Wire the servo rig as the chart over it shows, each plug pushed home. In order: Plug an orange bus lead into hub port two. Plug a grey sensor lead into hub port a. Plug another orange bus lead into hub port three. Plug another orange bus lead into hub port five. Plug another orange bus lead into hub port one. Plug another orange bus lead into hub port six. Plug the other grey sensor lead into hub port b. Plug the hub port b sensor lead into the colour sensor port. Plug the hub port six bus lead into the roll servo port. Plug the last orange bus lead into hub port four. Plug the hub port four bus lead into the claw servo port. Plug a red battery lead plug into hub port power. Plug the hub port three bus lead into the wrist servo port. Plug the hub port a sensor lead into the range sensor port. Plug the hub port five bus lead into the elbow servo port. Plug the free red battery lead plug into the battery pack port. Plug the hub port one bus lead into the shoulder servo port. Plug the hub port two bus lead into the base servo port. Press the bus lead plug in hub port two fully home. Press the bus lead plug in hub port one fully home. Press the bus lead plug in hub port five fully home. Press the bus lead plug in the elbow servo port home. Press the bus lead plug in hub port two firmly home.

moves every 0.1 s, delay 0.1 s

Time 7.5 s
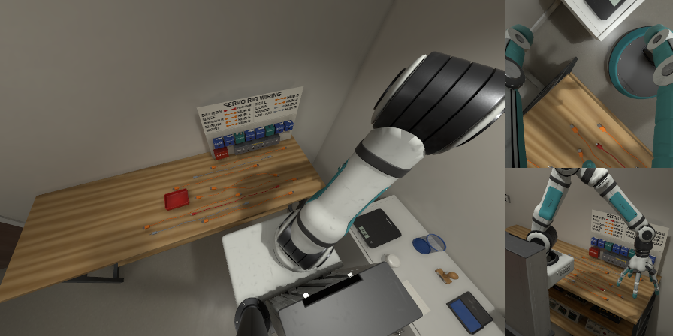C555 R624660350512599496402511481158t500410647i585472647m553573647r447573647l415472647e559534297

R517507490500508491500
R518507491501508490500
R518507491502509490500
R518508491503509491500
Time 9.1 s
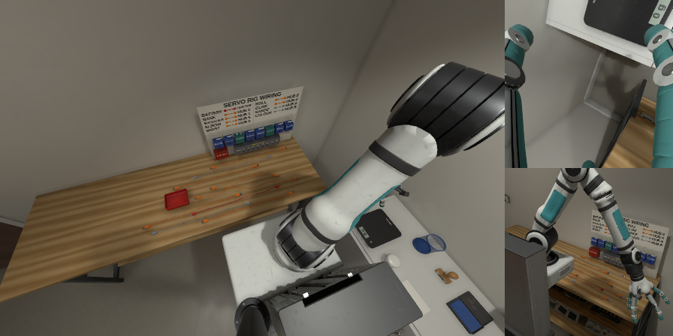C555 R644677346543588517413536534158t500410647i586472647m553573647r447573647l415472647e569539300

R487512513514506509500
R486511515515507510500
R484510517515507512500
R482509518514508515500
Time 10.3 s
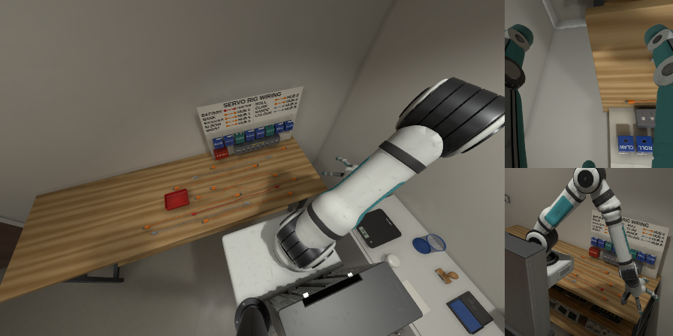C555 R615689367491583555429455555158t500410647i586472647m553573647r447573647l414472647e580546305

R464502504504488517500
R467500501503488516500
R469499499501489515500
R471498497501489514500
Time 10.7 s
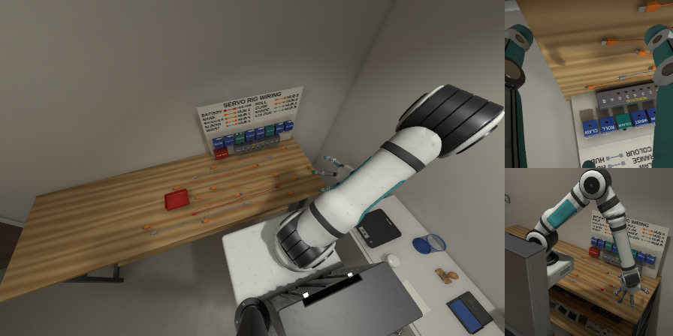C555 R599689369462574555436436542158t500410647i586472647m553573647r447573647l414472647e585551308

R474498495500490513500
R477497493500491512500
R481497493500492510500
R483497493499493509500
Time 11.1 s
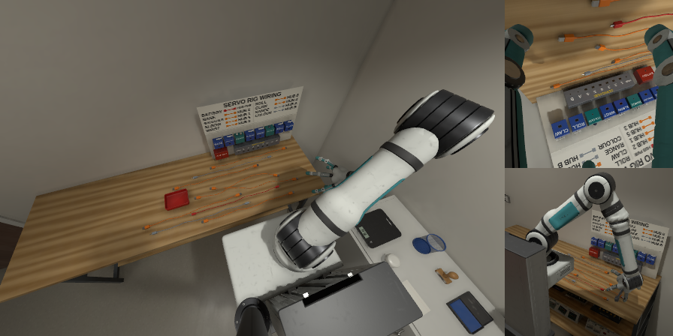C555 R588688367442566548443425533158t500410647i586472647m553573647r447573647l414472647e588555311

R486497493499495508500
R490497494499496506500
R492498495499497504500
R494499497500498503500
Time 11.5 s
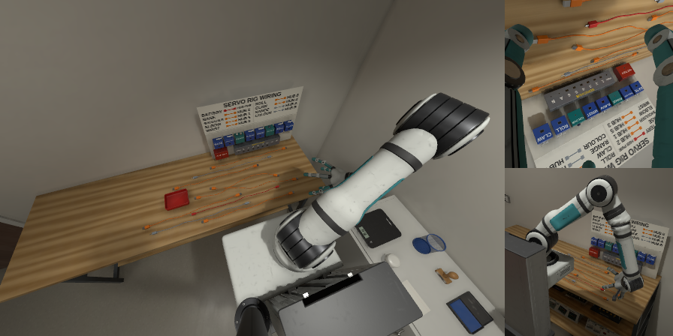C555 R583687364432560543449420531158t500410647i586472647m553573647r447573647l414472647e590557312

hold
R499499499500499500500
hold
R499499500500500500500
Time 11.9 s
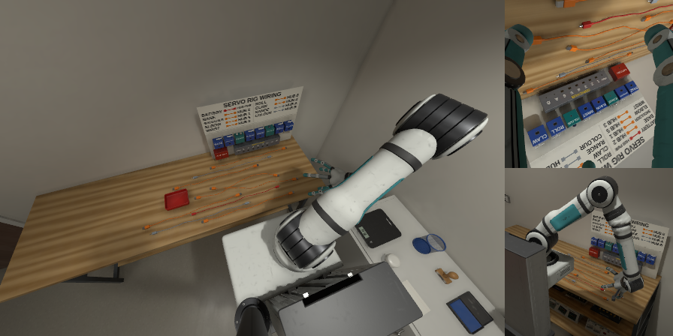C555 R582687363430559541450419530158t500410647i586472647m553573647r447573647l414472647e590558313

hold
Rt500506503i497501501m498497501r502498501l503501501
Rt500534510i485506506m491487506r510488506l514507506
Rt500566508i465514510m477470510r524470510l535516510
Rt500589492i454519509m470460509r532459508l546521509
Rt500582474i457518504m472463504r530462504l543519504
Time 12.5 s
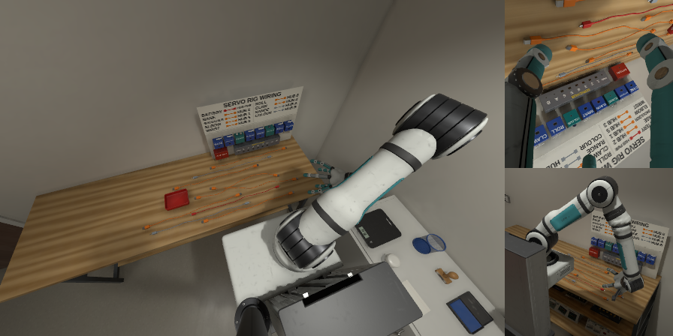C555 R582687363430559542450419530124t500442657i572477652m545561652r456562652l427478652e590558313

Rt500552475r519476500
Rr509489499
Rt500505496i493502498m496494499r504495499l506502499
Rt500495504i486503490m492489491r505492492l511501492
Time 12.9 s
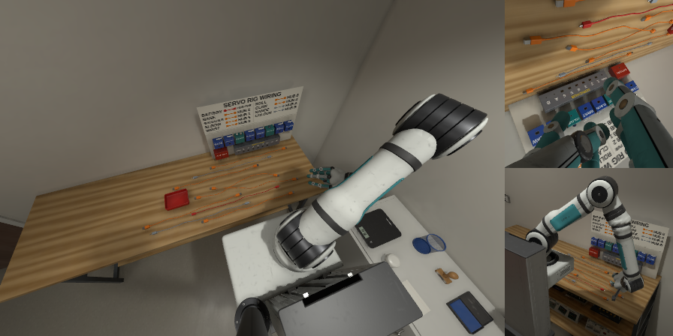C555 R582687363430559542450419530041t500523633i532495656m518526656r484526656l468496656e590558313

Rt500487509i492499476m496493475r504491476l509498475
Rt500484511i499496460m498496459r500496459l506496459
Rt500482511i507495465m503504463r495504460l495494461
Rt500484510i508496479m503508474r497506476l492495479
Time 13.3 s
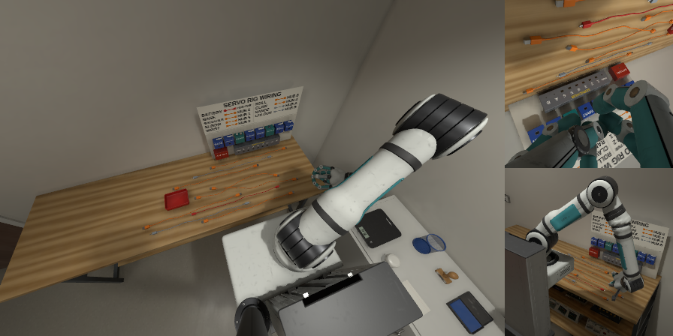C555 R582687363430559542450419530021t500518636i517496633m513514634r488515635l483497633e590558313

Ri505498490m501504488r498505492
Rt500496501i503499495m503504496r498503497l496498497
Rr499502497l498499497
Rt500510491i495501502l505502502
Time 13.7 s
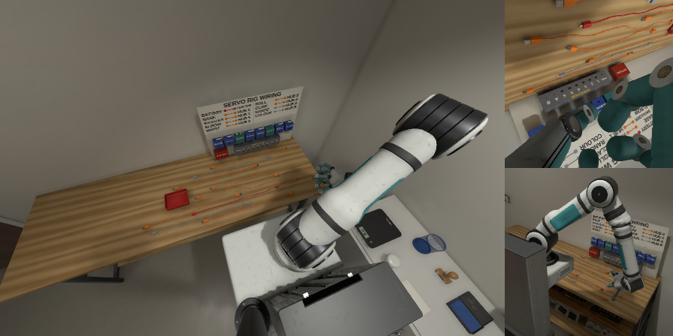C555 R582687363430559542450419530018t500502646i525492609m514520608r485520611l475492611e590558313

Rt500516486i495501502l505502502
Rt500516485i495501502l505502502
Rt500512485i495502502l505502502
Rt500509486i495502501l505502501
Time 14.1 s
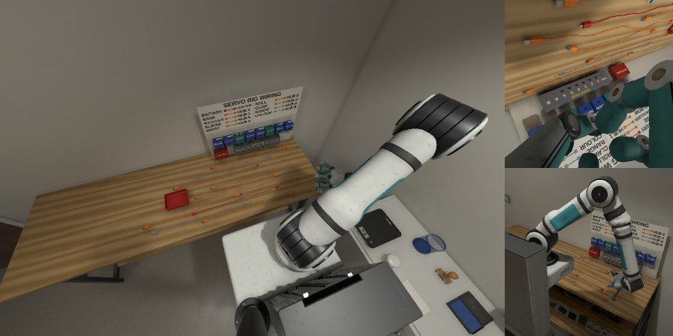C555 R582687363430559542450419530030t500515633i521493611m516522608r484522608l479493612e590558313

Rt500507486i495502501l505502501
Rt500505486i495502501l505501501
Rt500504486i495502501l506501501
Rt500503486i494502501l506501501
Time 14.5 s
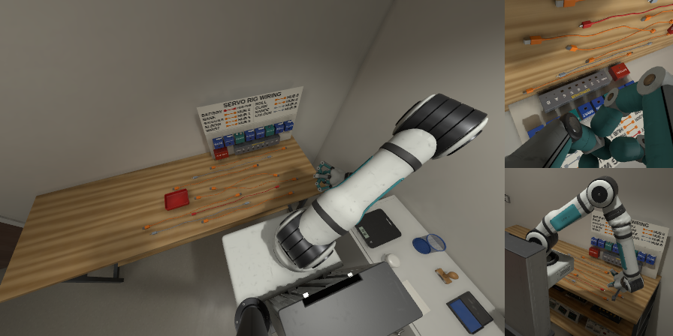C555 R582687363430559542450419530037t500525616i515495612m516522608r484522608l485495614e590558313

Rt500502488i494501501l506502501
Ri494501501l506502501
Ri494501500l506502500
Ri494502500l506502500
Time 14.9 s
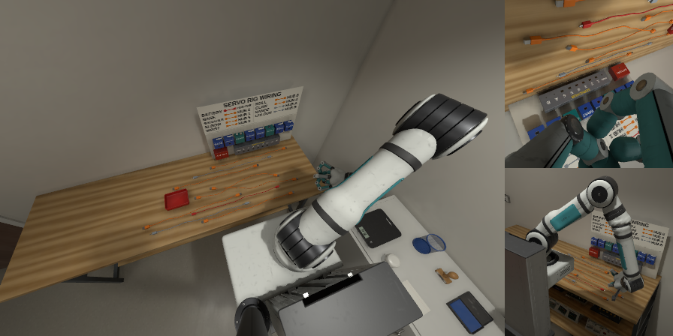C555 R582687363430559542450419530039t500528600i510497615m516522608r484522608l490497616e590558313

Ri494502500l506502500
Ri494502500l506502500
R499499498i494501500l506501500
Ri494501500l506501500
Ri494501500l505500500
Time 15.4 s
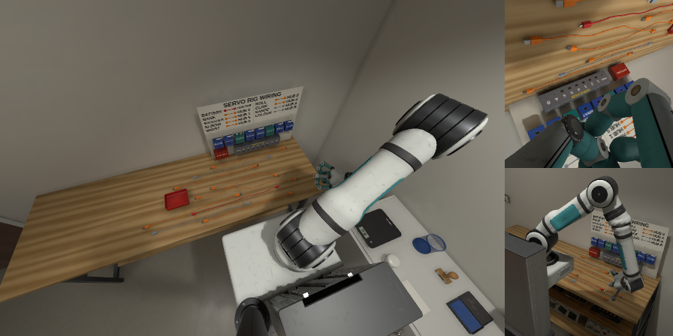C555 R582687363430559542450419530039t500528600i507498620m516522608r484522608l493499621e590558313

Ri494501500l505500501
R499499500i495501500l504500501
R499499500500500499500i496501501l504500502
R499498500498500497500i497500501l503499502
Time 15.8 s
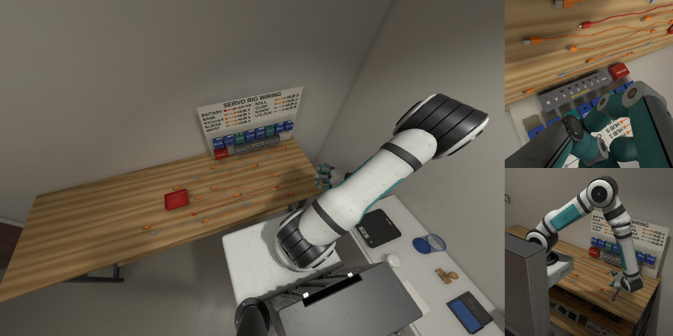C555 R582687363431559542450419530039t500528600i506499626m516522608r484522608l494500627e590558313

R498498500496501494500i497500502l502499502
R494500503494503491500i498500502l501499503
R488502506493507490500i498500502l500499503
R481504510494514490500i499500503l500499503
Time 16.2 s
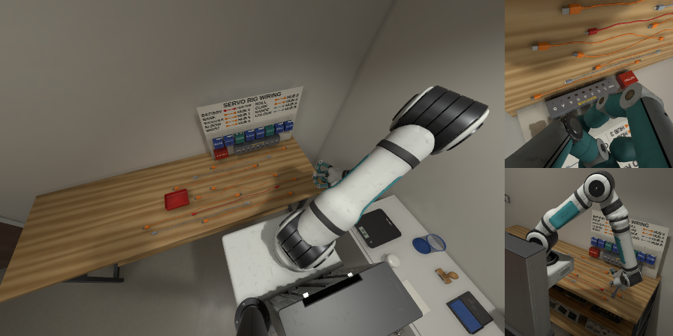C555 R580687364438568540443426537039t500528600i506498630m516522608r484522608l493499632e585554312

R476507514495519492500i500499503l500499503
R473508515497522496500i501499503l499499503
R473509515499522499500i502499504l499499503
R475509514500522500500l498499503
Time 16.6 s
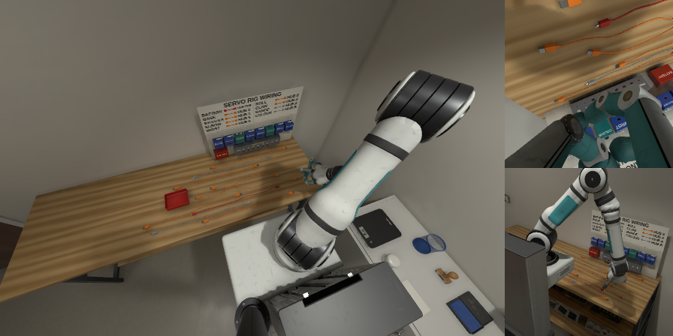C555 R571690371457575550451434557039t500528600i507497635m516522608r484522608l492498636e575548314

R476509514500521500500i502500503l498499503
R476508514500520500500i502499503l498499503
R476508514500520500500i503499503l498499503
R477508514501520499500i503499503l497499503
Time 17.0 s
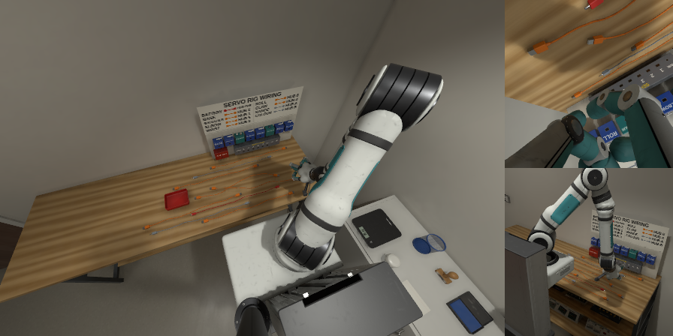C555 R561694377473576560470435569039t500528600i510497639m516522608r484522608l489497640e567548320

R477508514501520499500i503499503l497499503
R477508514500521500500i502499503l497499503
R477509515500521500500i502499503l497499503
R476509515501521500500i502499503l497499503
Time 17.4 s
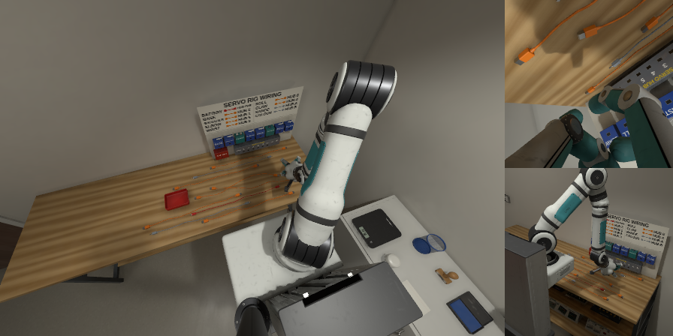C555 R552698384492576565492435575039t500528600i513495642m516522608r484522608l486495643e555550329

R476508516501522500500i503499503l497499503
R475508516500522499500i503499503
R475509516500522499500
R475509516500522500500i501500501
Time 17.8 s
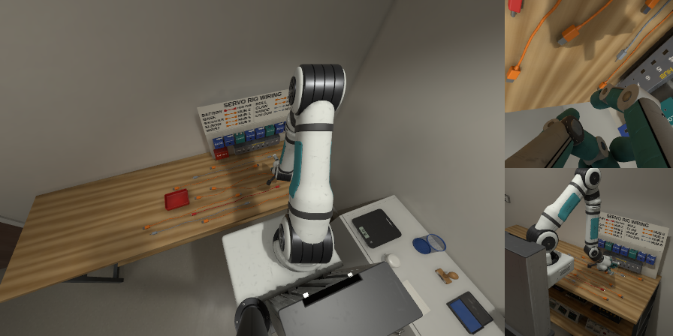C555 R542703391513576564515435574039t500528600i517494646m516522608r484522608l482494647e537554337

R476509516500522500500
R476508516500522500500
R477508516500522500500
R477508516500521500500
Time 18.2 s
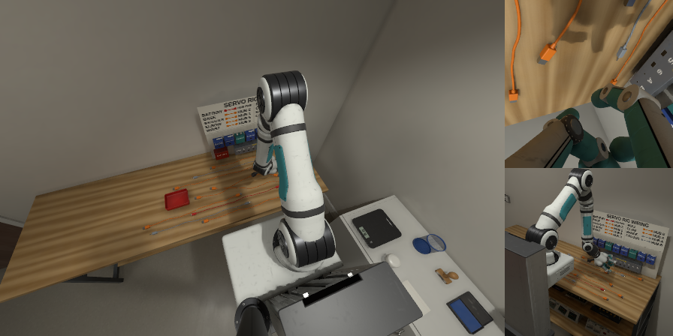C556 R532707398533575557537434566039t500528600i517494647m516522608r484522608l482494647e520559340

R477509516500521500500
R476509516500522500500
R475509517500523500500
R474510519500524500500
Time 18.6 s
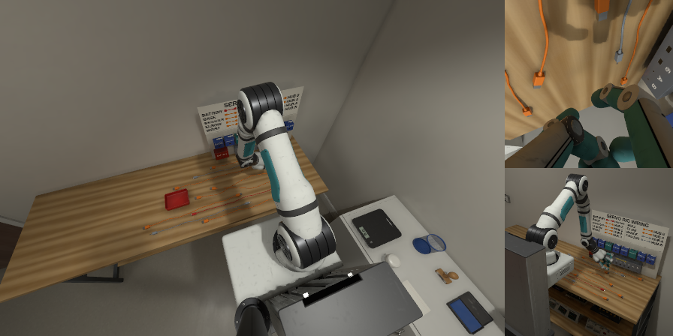C556 R522711405549575544556434551039t500528600i517494647m516522608r484522608l482494647e508567343

R473512520500525501500
R473515520500525501500
R478516516500521500500
R484515511500515500500
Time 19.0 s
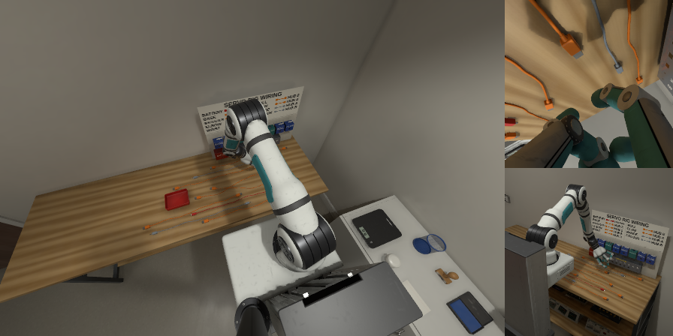C556 R510717413561575524570434528039t500528600i517494647m516522608r484522608l482494647e500582347

R491512506500509501500
R497509502501504501500
R501504500
hold
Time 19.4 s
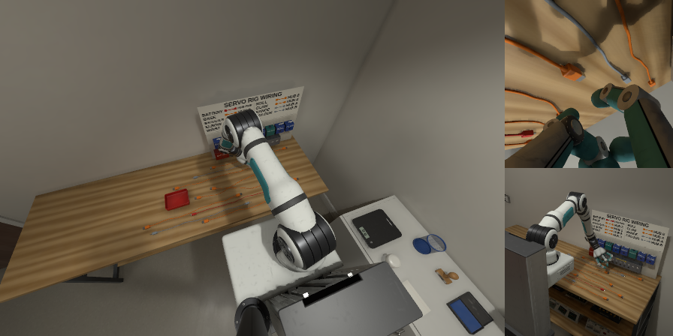C556 R507722415564575517573434519039t500528600i517494647m516522608r484522608l482494647e497593350

hold
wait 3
R503499500
R504499500
hold
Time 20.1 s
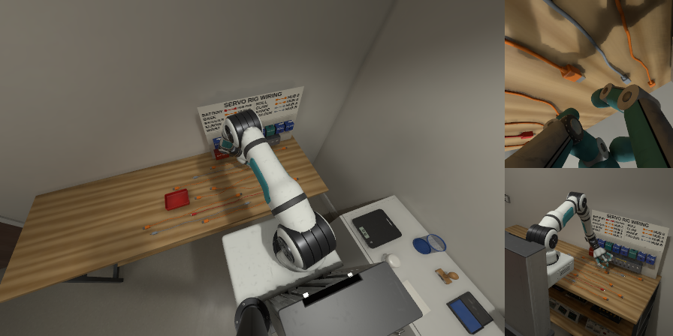C556 R507722416563575517573434519039t500528600i517494647m516522608r484522608l482494647e497593350

hold
hold
R501502499500499500500
R502506499500498500500
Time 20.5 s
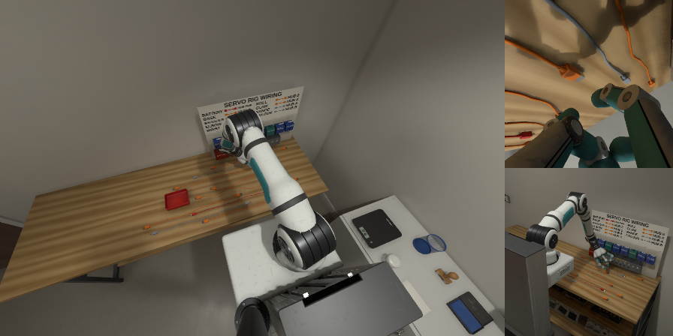C556 R508722416563575517573434519039t500528600i517494647m516522608r484522608l482494647e497593350

R502511498500497500500
R502514499500497500500
R502516499500497500500
R502517499500497500500
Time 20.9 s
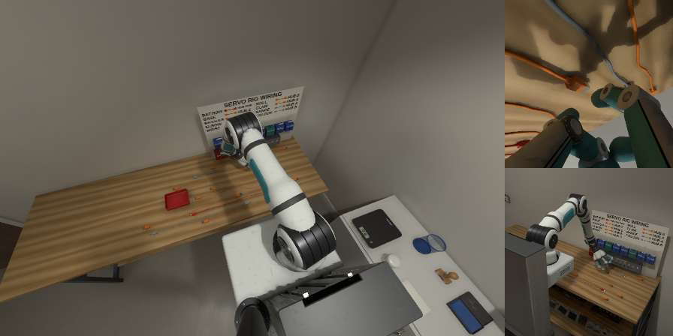C556 R508727416563575519572434522039t500528600i517494647m516522608r484522608l482494647e497596351

R502514499
R501511498
R501506499
R501504499
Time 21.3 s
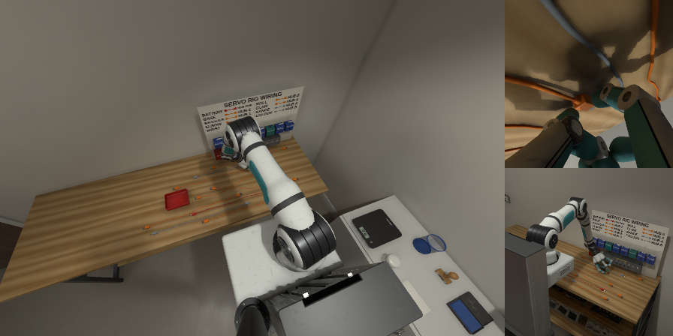C556 R508733415563575521571434524039t500528600i517494647m516522608r484522608l482494647e496601352

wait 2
Rl501499500
Ri501498500l501498500
Ri494501500l506500500
Ri491502497l509502497
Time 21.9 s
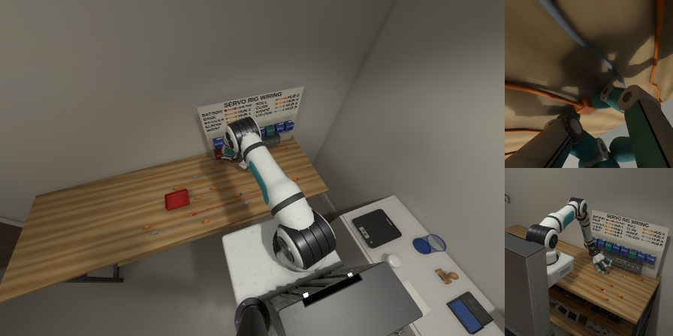C556 R508734415563575521571434524039t500528600i517495646m516522608r484522608l483495646e496602352

Rl507502497
Ri494500497l505500498
Rl504499498
hold
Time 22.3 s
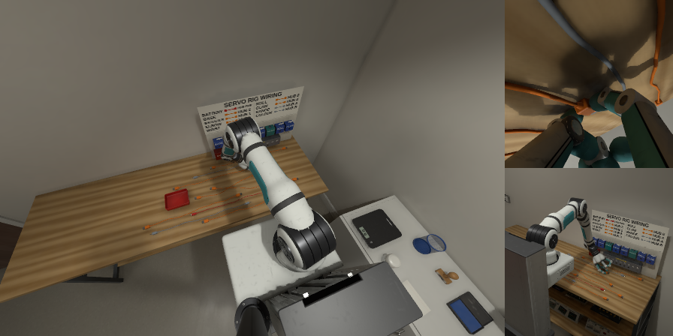C556 R508734415563575521571434524039t500528600i514496646m516522608r484522608l486496646e496602352

hold
hold
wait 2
R501496500
R501491500
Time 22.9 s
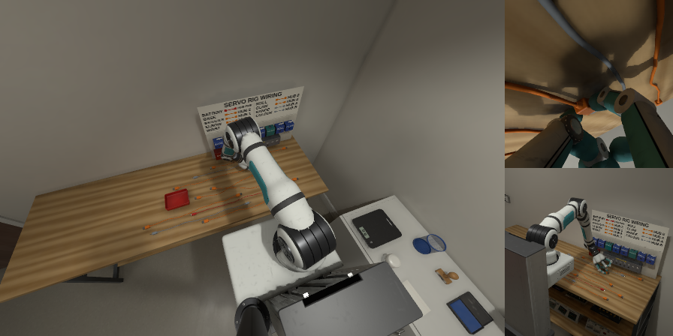C556 R508734415563575521571434524039t500528600i513496646m516522608r484522608l486495646e496602352

R501483500500499500500
R501477499500497500500
R501474500500492500500
R500475501500487500500
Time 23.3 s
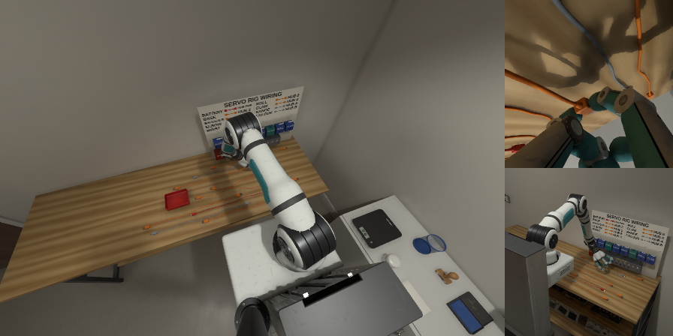C556 R508726416562575523570434526039t500528600i513495646m516522608r484522608l486495646e496596351

R500482503500480500500
R500489504500474500500
R500495504500470500500
R499497504500468500500
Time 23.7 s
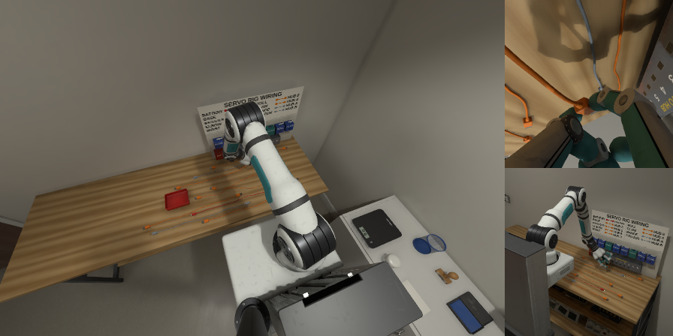C556 R507720418551575542558434547039t500528600i513495646m516522608r484522608l486495646e498585348

R499498504500469500500
R499499504500471501500
R500499504500473501500
R500498504500474500500
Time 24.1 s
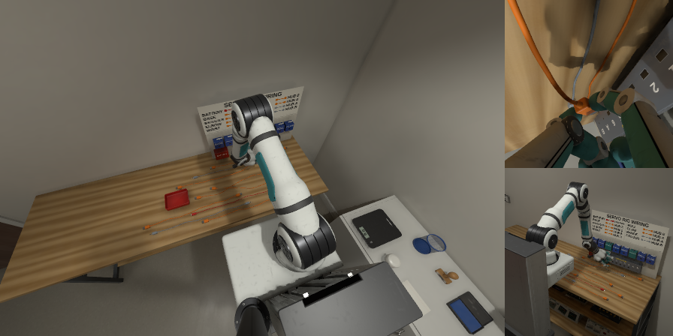C556 R505720420528576559532434568039t500528600i513495646m516522608r484522608l486495646e503579347

R500498504500475500500
R500499504500475500500
R500498505500475501500
R499499506500475501500
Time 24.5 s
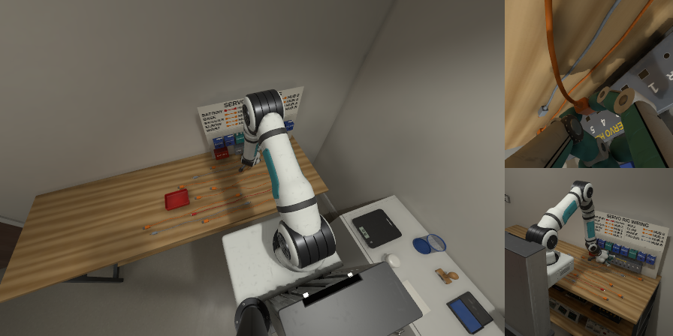C556 R504719422506576565505435575039t500528600i513496646m516522608r484522608l486495646e511576349

R499501508500476501500
R498505511500478501500
R497510514500483500500
R495514515501488500500
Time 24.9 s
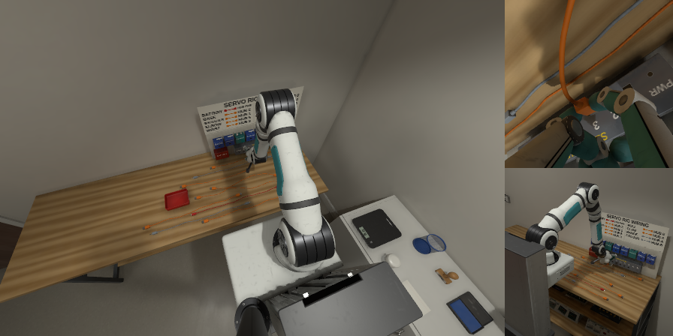C556 R502721426484576563481435574039t500528600i513496646m516522608r484522608l486495646e519577352

R495514515
R496512512500498501500
R498507508
R499503504
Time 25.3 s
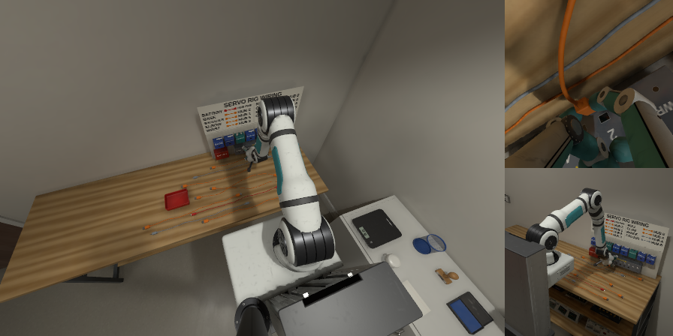C556 R500727432479576562475435572039t500528600i513496646m516522608r484522608l486495646e521584356

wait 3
R501499500
hold
R501498500
R500497500500499500500
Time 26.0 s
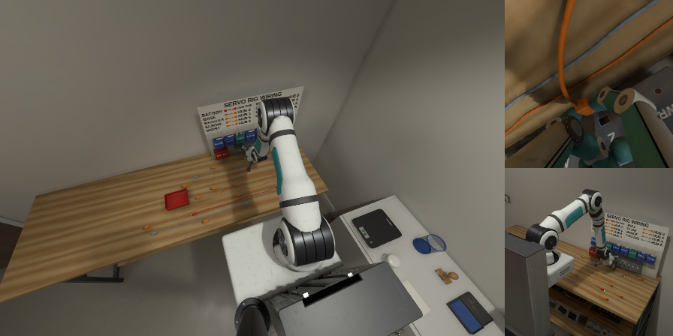C556 R500728433479576562475435572039t500528600i513496646m516522608r484522608l486495646e521586356

R500495500
R501493501500499501500
R501492501500498501500
R500493502
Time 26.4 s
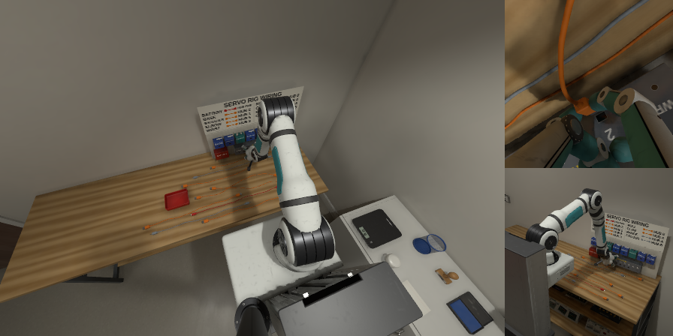C556 R500726434478576561475435571039t500528600i513496646m516522608r484522608l486495646e522585356

R499494504501499501500
R499496505
R499498504
R499499504
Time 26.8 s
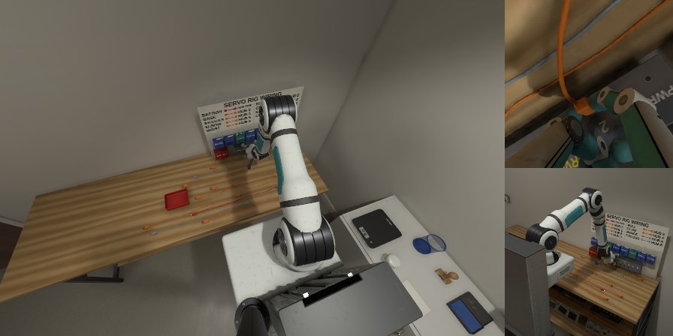C556 R499724435476575562474434570039t500528600i513496646m516522608r484522608l486495646e522584356

R499499503501500500500
R500499502
hold
hold
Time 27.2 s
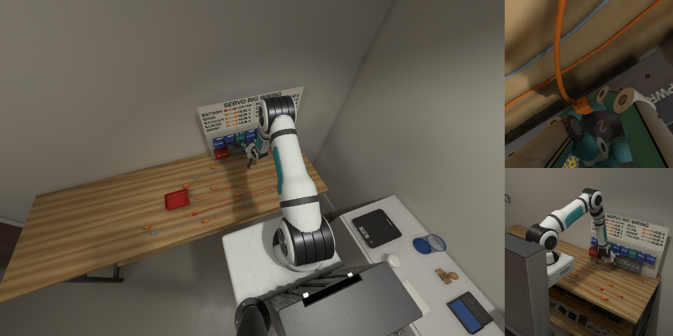C556 R499724437476575562474433570039t500528600i513494646m516522608r484522608l486494646e522584356

R500499502501500501500
R500498503502500501500
R499498504503500501500
R499497505
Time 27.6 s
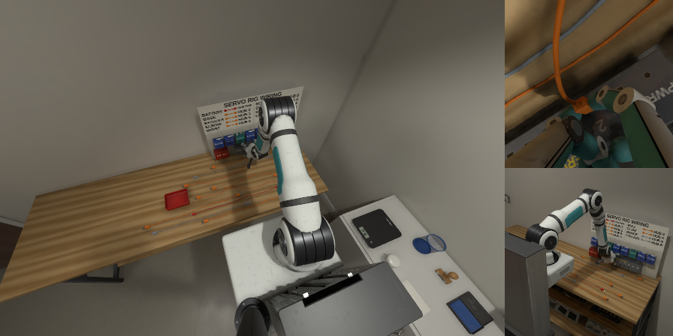C556 R498724437475573563475432569038t500528600i513494646m516522608r484521608l486493646e522585356

hold
hold
hold
Ri506498500r499500500l494498500
Rr499500500
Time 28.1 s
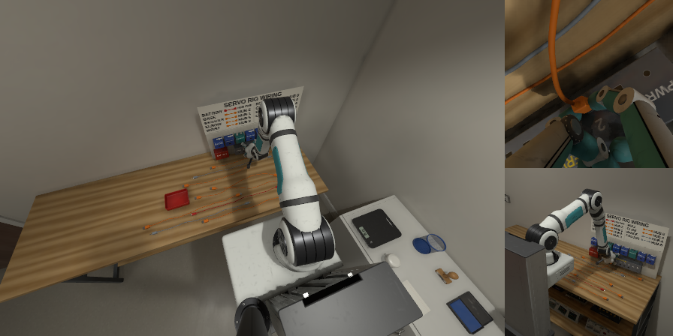C555 R498724438475572565476431568038t500528600i513494646m516522608r484520608l486494646e522585357

R500498503500499500500i506498500r500501500l494498500
Rr501501500l497499500
Ri500501500l500500501
Ri498501500l502501500
hold
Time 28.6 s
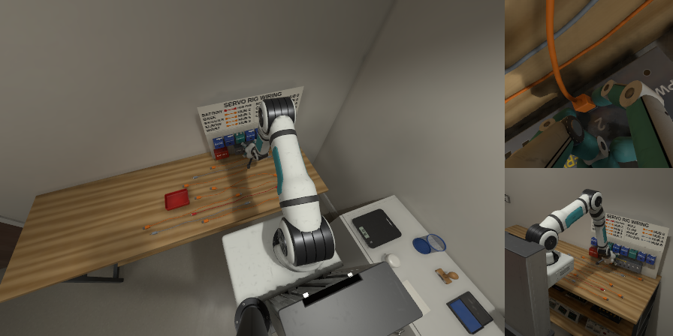C555 R498724438475571565476430567037t500528600i519493646m516522608r484519607l480492647e522586357

hold
hold
R500498500
R501499498498500500500
R502501494497500499500
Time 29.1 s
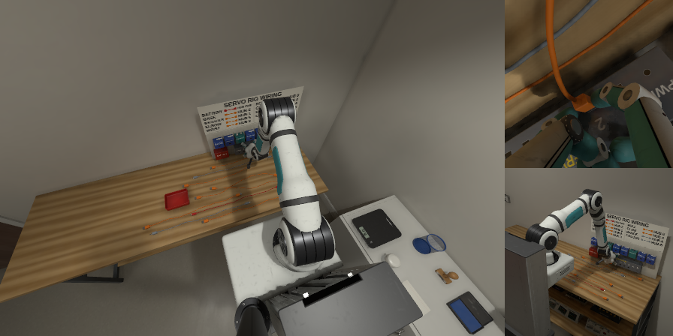C556 R498724438475571565476430567037t500528600i517493646m516522608r484519607l482492646e522586357

R503502490497501498500
R504503488498501498500
R505503489498501498500l500501500
R504502492498501499500l499501500
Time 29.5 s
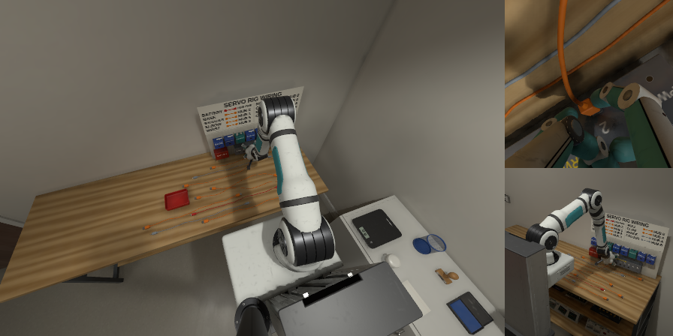C556 R499725435477574563475433570038t500528600i517493646m516522608r485520607l482492646e521584356

R502501494i500501501
hold
hold
hold
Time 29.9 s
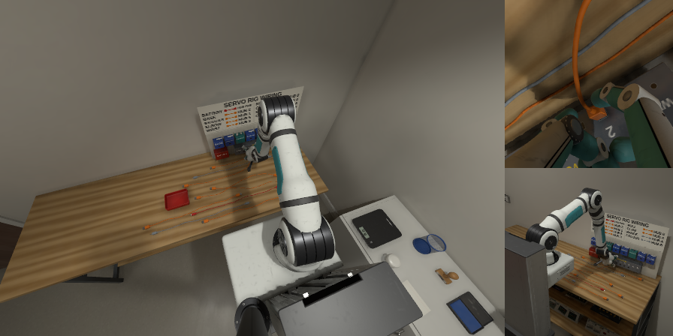C556 R500726432478575562475434571038t500528600i518494647m516522608r485520607l481493646e521584356

Ri494502500l506502500
hold
Ri494502500l506502500
Ri494502499l506502500
Ri495502499l506502499
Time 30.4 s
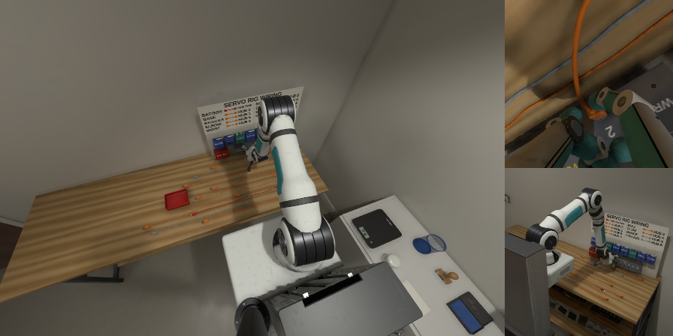C556 R500726432478575562475434571038t500528600i513496647m516522608r485520607l486495647e521584356

Rl506502499
Ri497501499l503502500
Ri495502499l504502500
Ri494502498l505503499
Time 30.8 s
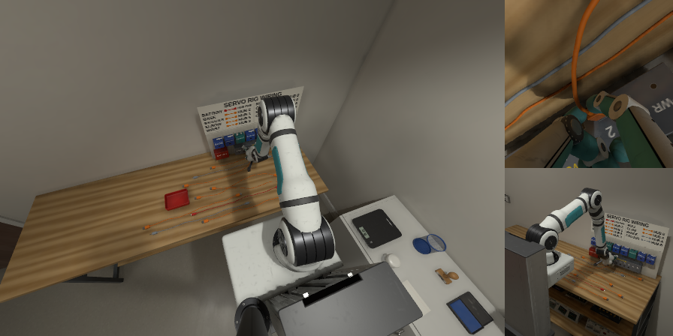C556 R500726432478575562475434571038t500528600i509497647m516522608r485520607l491497647e521584356

R501499500i493503497l506503498
Ri492503495l507503497
R501499500500500500500i491503494l508503495
Ri492502495l506502496
